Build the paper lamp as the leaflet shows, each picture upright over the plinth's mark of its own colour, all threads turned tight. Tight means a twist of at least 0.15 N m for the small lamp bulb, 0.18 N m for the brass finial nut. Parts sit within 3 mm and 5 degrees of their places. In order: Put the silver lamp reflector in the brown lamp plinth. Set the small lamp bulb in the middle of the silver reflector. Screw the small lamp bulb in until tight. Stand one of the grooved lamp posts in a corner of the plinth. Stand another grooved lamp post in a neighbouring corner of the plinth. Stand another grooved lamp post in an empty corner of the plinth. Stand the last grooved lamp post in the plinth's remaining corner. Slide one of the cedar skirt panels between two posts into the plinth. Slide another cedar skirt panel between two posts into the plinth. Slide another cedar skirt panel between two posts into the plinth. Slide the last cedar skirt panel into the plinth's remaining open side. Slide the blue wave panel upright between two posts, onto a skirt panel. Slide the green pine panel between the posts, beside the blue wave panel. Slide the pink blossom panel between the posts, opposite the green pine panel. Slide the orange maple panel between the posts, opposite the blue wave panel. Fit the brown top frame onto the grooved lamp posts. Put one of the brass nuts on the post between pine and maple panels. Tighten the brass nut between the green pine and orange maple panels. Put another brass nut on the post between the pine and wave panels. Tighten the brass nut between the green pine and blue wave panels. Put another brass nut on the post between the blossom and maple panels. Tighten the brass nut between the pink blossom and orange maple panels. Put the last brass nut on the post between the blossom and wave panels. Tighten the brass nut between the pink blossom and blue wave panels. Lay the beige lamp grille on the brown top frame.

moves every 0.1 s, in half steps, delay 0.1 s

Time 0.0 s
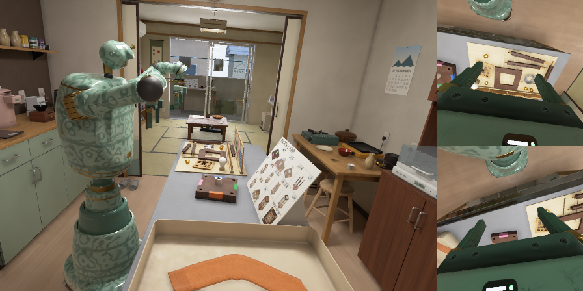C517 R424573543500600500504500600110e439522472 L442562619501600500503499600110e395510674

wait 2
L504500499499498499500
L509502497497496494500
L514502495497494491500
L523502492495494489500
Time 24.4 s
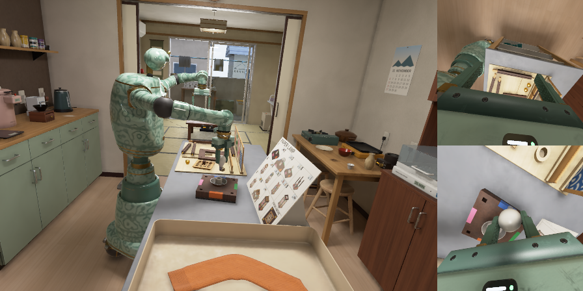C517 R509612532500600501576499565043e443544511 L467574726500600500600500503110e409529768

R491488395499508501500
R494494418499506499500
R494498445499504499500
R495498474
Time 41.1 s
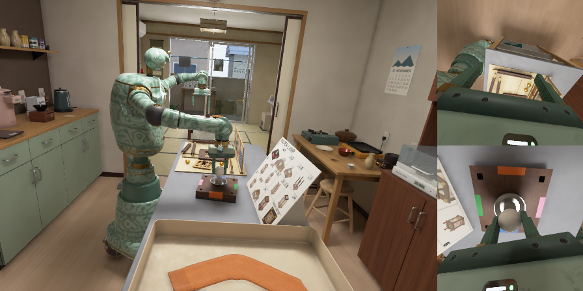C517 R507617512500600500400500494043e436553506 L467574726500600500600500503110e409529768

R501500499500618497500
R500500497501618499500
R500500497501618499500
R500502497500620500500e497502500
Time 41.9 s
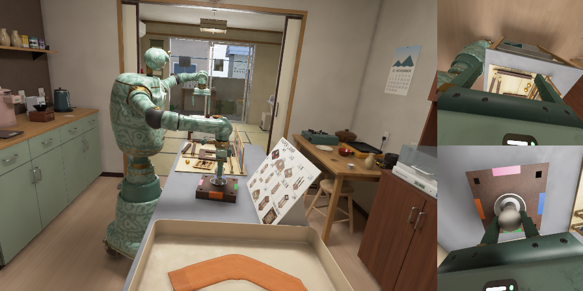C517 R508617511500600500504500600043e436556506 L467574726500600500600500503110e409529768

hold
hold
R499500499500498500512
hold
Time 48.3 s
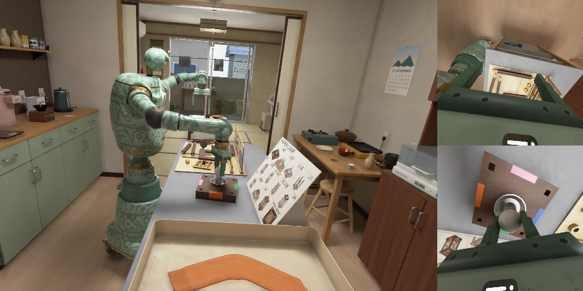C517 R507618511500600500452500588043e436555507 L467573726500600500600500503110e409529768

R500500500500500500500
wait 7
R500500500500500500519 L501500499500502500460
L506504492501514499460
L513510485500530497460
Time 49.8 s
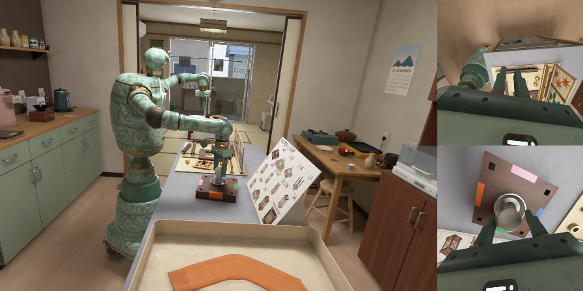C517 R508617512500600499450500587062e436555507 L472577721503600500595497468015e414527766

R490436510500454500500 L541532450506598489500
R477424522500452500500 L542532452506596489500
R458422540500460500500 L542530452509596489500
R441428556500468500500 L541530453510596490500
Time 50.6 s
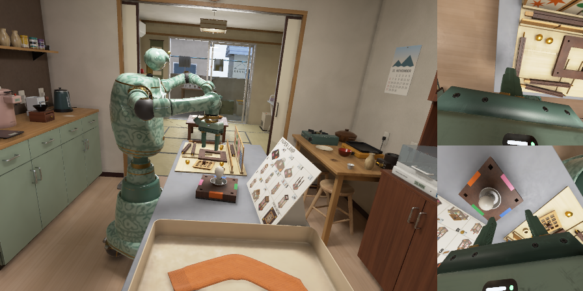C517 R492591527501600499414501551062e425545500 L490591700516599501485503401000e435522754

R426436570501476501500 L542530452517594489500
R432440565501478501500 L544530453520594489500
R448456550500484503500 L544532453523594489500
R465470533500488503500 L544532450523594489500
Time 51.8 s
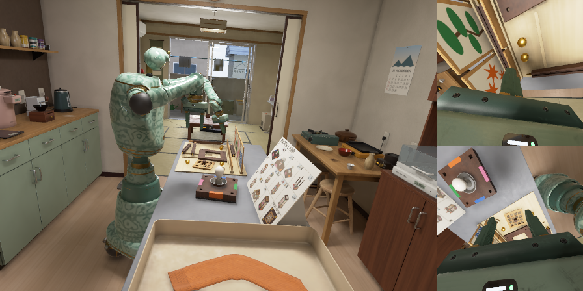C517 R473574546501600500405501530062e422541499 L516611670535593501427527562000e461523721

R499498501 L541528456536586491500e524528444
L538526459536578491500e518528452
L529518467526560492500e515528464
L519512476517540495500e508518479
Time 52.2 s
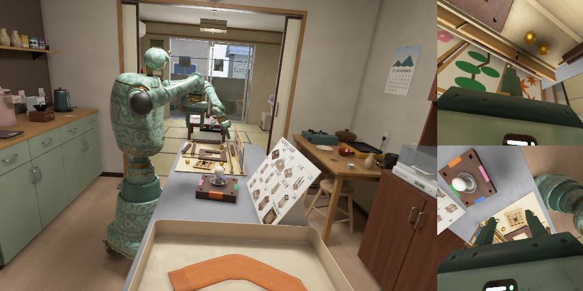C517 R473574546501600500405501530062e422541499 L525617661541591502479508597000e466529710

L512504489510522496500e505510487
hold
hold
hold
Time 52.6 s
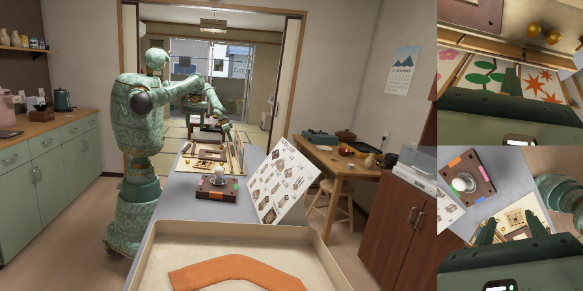C517 R473574546501600500405501530062e422541499 L528619657544590501498500600000e467532707

L499500501
hold
L501502501
L503508503
L506518503
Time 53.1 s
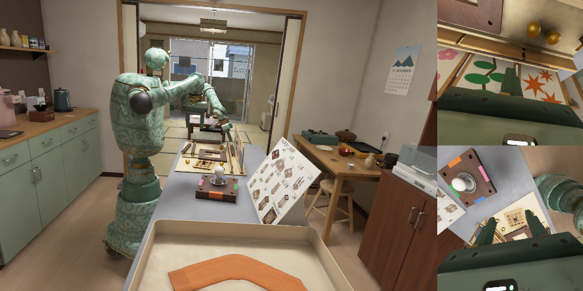C517 R473574546501600500405501530062e422541499 L528619658544590501497500600000e467532707

L510524505
L514528506
L513530505497498500500
L513528502
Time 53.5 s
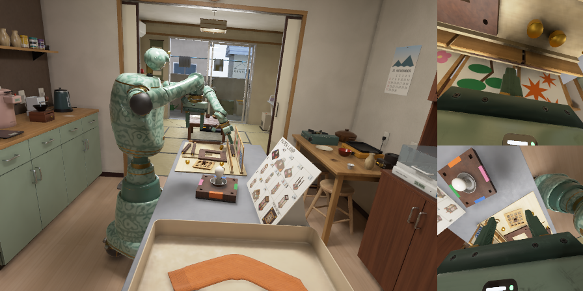C517 R473574546501600500405501530062e422541499 L530625659544590501497500600000e468536706

L511524500
L508518500
L506512500
hold
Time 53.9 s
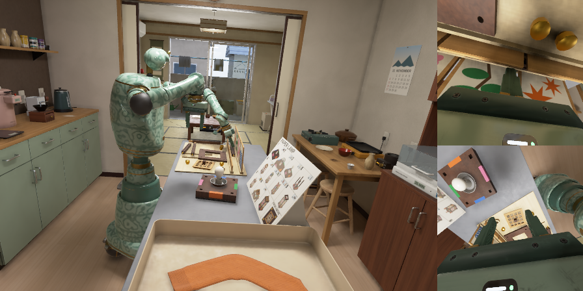C517 R473574546501600500405501530062e422541499 L532630659544590501497501600000e468541705

L500502500
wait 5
L499498501
hold
L499498501
hold
hold
L500500500
L503502500
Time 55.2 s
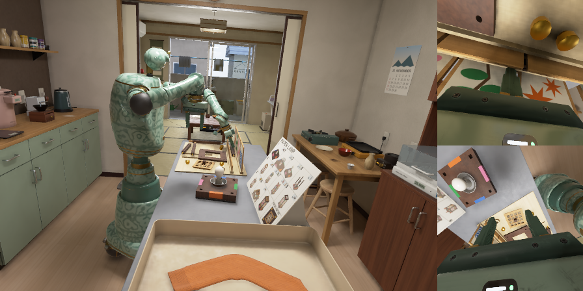C517 R473574546501600500405501530062e422541499 L533630659544590501497501600000e468541705

L504506499503502500500
L504508499
L504508499e500516500
L501508499e500520506
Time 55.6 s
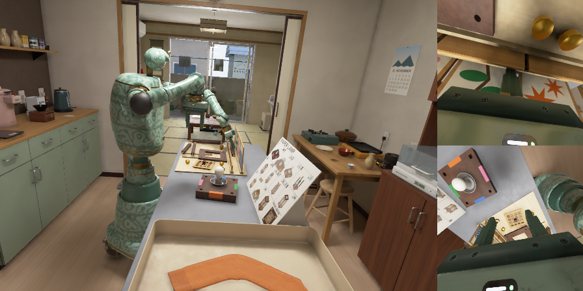C517 R473574546501600500405501530062e422541499 L533631659544590501497500600000e469543704

L499510501e500518506
L500508503
L500498500
hold
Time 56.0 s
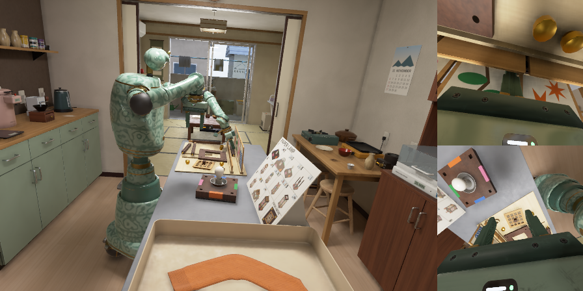C517 R473574546501600500405501530062e422541499 L534633659544590501497500600000e469546705

hold
L499500501
hold
hold
hold
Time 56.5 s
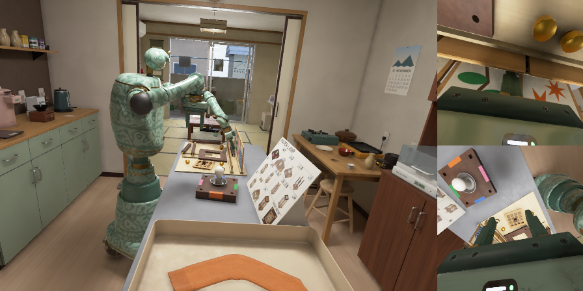C517 R473574546501600500405501530062e422541499 L534633659544590501497500600000e469546705

L498500504
L500500511
L499502523
L499502534
L497502541
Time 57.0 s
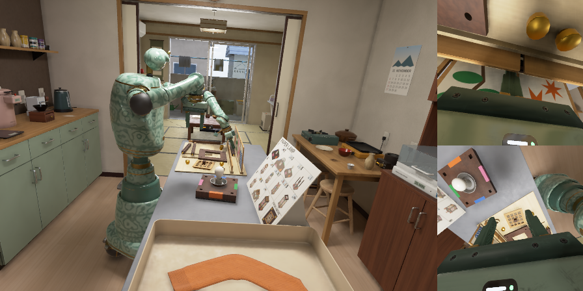C517 R473574546501600500405501530062e422541499 L534633662544590501497500600000e468545706

L497502547
L499502551
L499502551
L497502549
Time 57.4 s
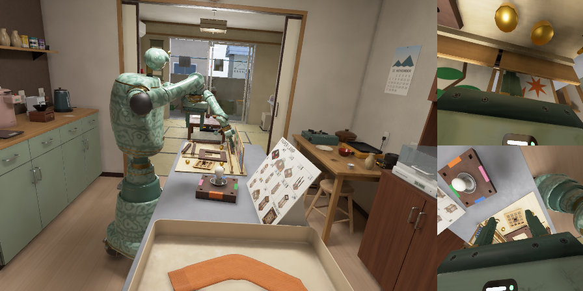C517 R473574546501600500405501530062e422541499 L533633671544590501498500600000e467544713

L497502549500500500500
L499502551
L497502549
L497502547
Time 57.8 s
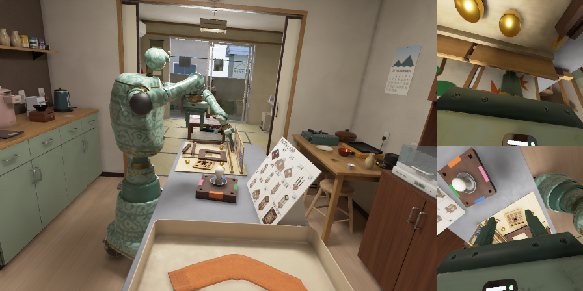C517 R473574546501600500405501530062e422541499 L533633681544590501498500600000e465544721

L499502545
L498502538
L498502527
L498502516
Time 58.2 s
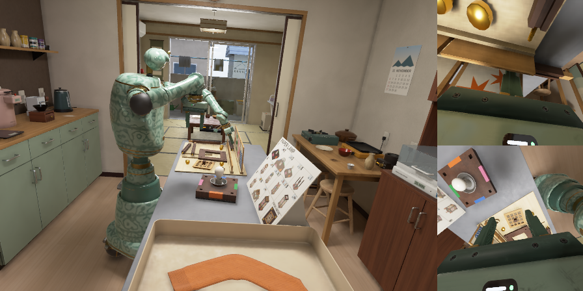C517 R473574546501600500405501530062e422541499 L533633690544590501498500600000e462543727

hold
L500502503
hold
L500500500
L499496501
L496492501
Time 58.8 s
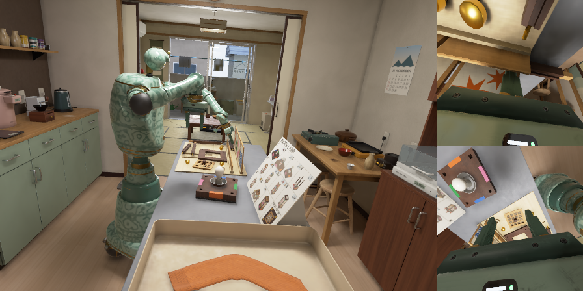C517 R473574546501600500405501530062e422541499 L533633691544590502498499600000e462543728

L492476500e490496518
L483458500499500499536e485486528
L479436501497494500500e481464529
L477416502493486501500
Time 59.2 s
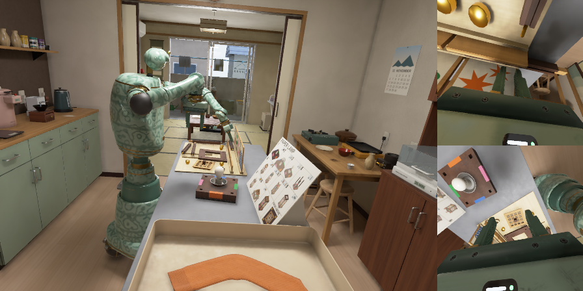C517 R473574546501600500405501530062e422541499 L530627691544590501497500600033e460541731

L484398501484472504500
L491386503477460505500
L497392506473448506500
L500410506467438509500
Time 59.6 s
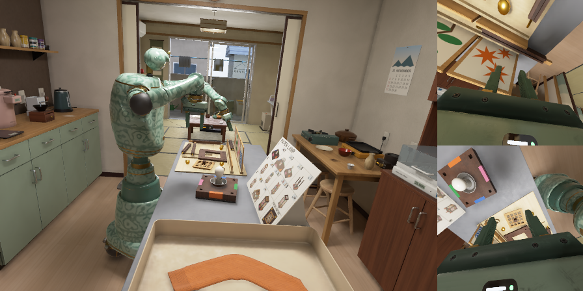C517 R473574546501600500405501530062e422541499 L528606691542591500475512596036e455531737

L501442507464428512500
L503470509461420512500
L501490510460416513500
L501496510460412513500
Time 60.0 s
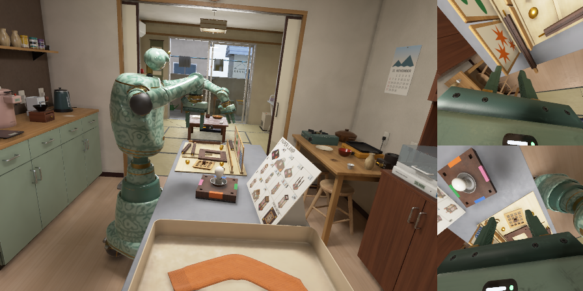C517 R473574546501600500405501530062e422541499 L528596693537593497429530564036e453528739

L501496510464412515500
L503498509466414516500
L503498509466414516500
L501498510466410516500
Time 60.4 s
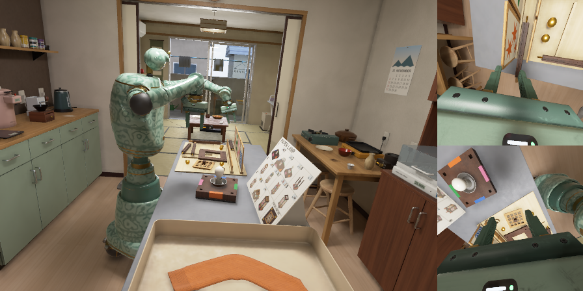C517 R473574546501600500405501530062e422541499 L529595695530595493405530500036e453531740

L501498510470412518500
L501498510471412519500
L501498507470412520500
L501498510473412520500
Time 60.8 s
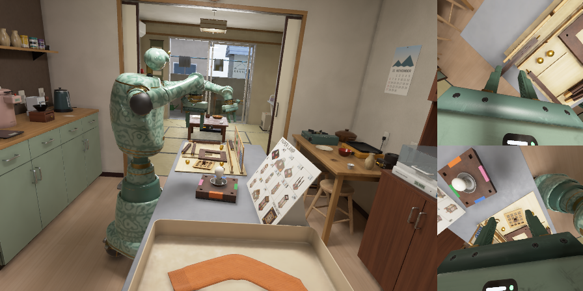C517 R473574546501600500405501530062e422541499 L529595697524596489423512437036e453533740

L501498510474410522500
L500500508475410523500
L503500509478410523500
L504500510480410525500
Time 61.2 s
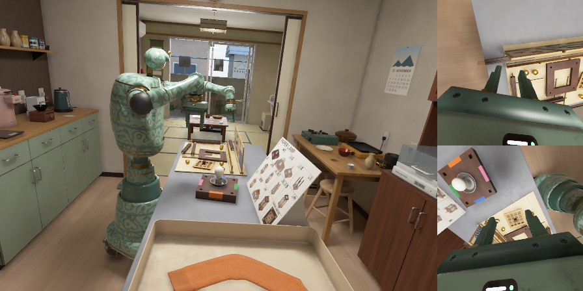C517 R473574546501600500405501530062e422541499 L529595699518597484478488403036e454535739

L501500510481410526500e507500490
L501498510482410528500
L501498510484410529500
L501502510485410528500
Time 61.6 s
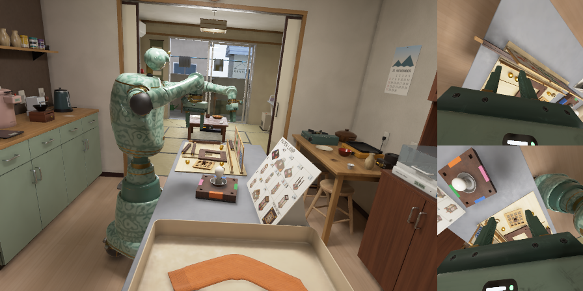C517 R473574546501600500405501530062e422541499 L530595701511597480544477413036e455536737

L503512509486410529500
L503526509489414529500
L501552507491422528500
L501580507492432524500
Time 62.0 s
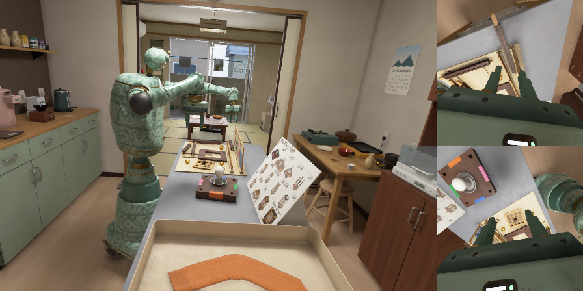C517 R473574546501600500405501530062e422541499 L530599703505597477590485460036e457539735

L501602507495442521500
L500608506497452517500
L500590503497466511500
L501562501498482504500
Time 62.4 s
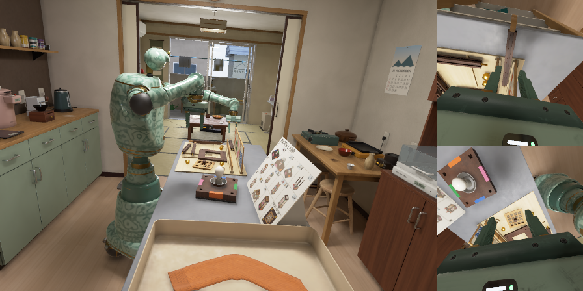C517 R473574546501600500405501530062e422541499 L530620704501597474600499499036e460550731

L500532503500492503500
L499512501
hold
hold
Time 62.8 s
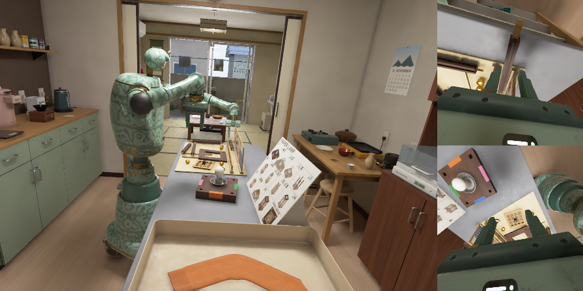C517 R473574546501600500405501530062e422541499 L530626704501596474600501505036e460555729

L499500501
L497510503501500499500
L494524503503502497500
L493540501
L493548498503502500500
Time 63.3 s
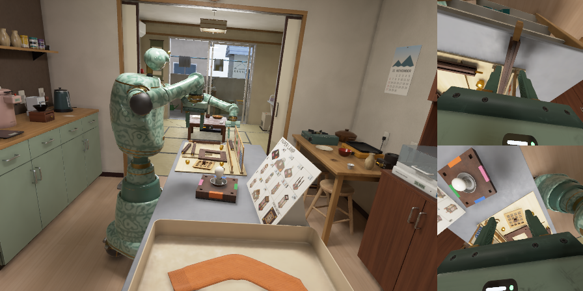C517 R473574546501600500405501530062e422541499 L530629705501597475600500504036e460556729

L494540494
L497526494
hold
L500502500
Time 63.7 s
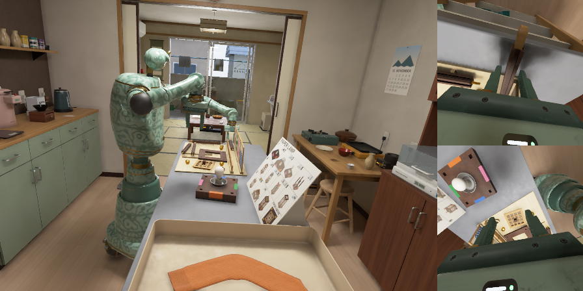C517 R473574546501600500405501530062e422541499 L529637704501597476600500503036e460561727

L500500500
hold
hold
hold
L499498501500500500477
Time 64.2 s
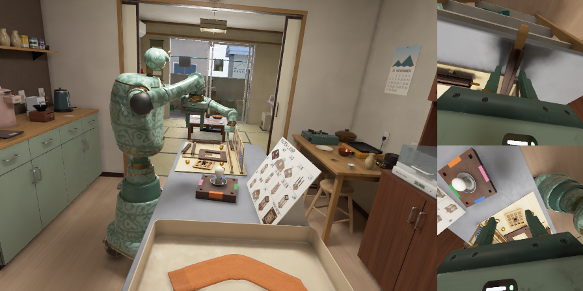C517 R473574546501600500405501530062e422541499 L529638704501597476600500503036e460561727

hold
hold
hold
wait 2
R507498519506498500479 L501488499499500499490
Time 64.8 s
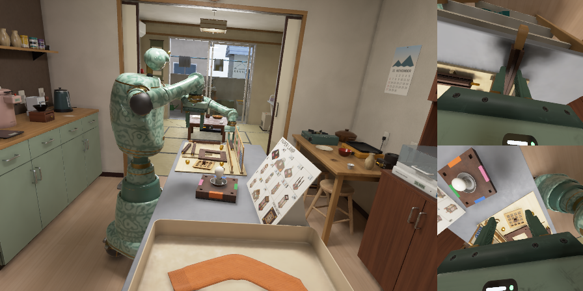C517 R473574546501600500405501530062e422541499 L529638704501597476600500503019e460561727

R516496543511496500500 L500474497
R528490576518494499500 L500446500
R537488603526492498500 L499420501
R543486621531490495500 L499392501
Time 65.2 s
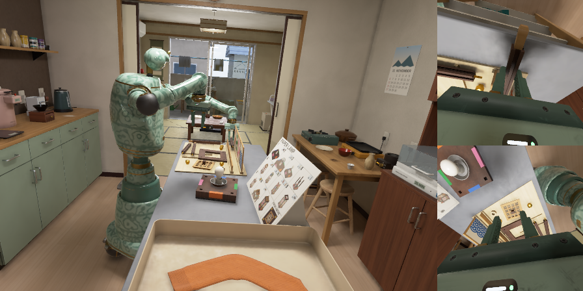C517 R478573557501600509404498527041e428541502 L529630704502597476600499503019e460558729

R549484630534490495500 L497378500
R549482630534490495500 L496374496
R549484630536490494500 L492380488493502501500
R549484630536490494500 L481402466479504501500
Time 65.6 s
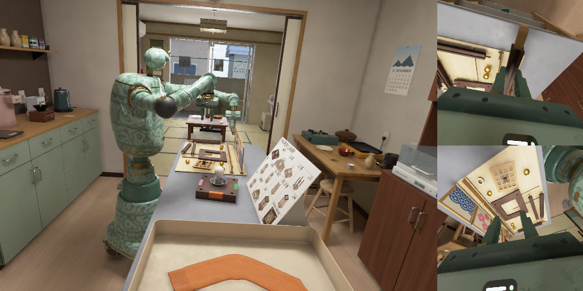C517 R488570583502595531402496519041e444545512 L529606703502597475600499503019e458545734

R549482630536490494500 L468430440462504503500
R550480631534490492500 L451468411445506503500
R549480630536490491500 L439496389431508502500
R546480624536492491500 L435510385425508502500
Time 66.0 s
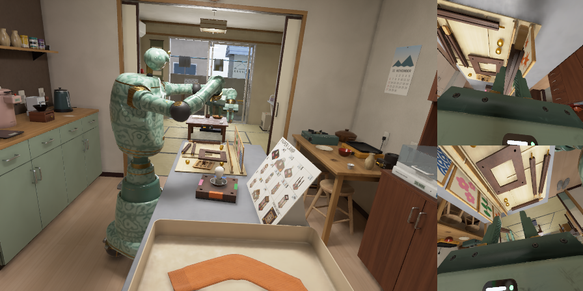C517 R499566610502585553401496511041e458551526 L522594689500586448600500500019e454543740

R545482614533494491500 L439512392428506502500
R535486586523496492500 L454508420443504501500
R522490559517498495500 L470506445462502500500
R511492529 L484502471480500499500
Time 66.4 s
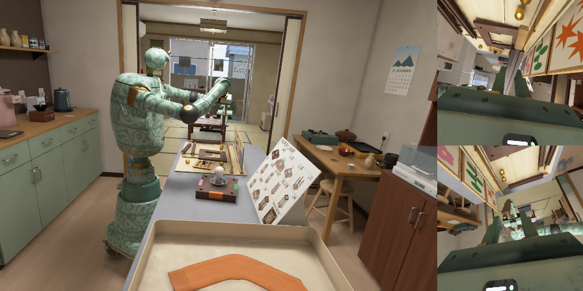C517 R507563631503573568400499506041e466556541 L511597669496555417600500495019e448559746

L492500488492500500500
R500498500
hold
hold
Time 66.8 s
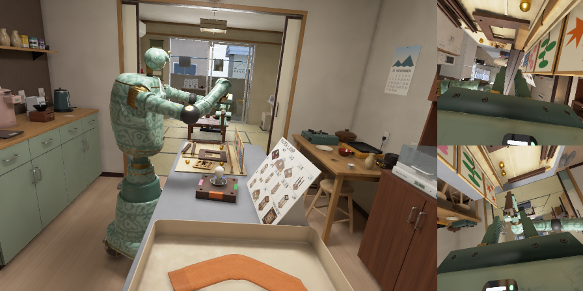C517 R508563634504571570400500506041e467557544 L510597667496550413600500495019e447563746

hold
R497500497 L499500499
hold
L499500499
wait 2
R501502507499498499500
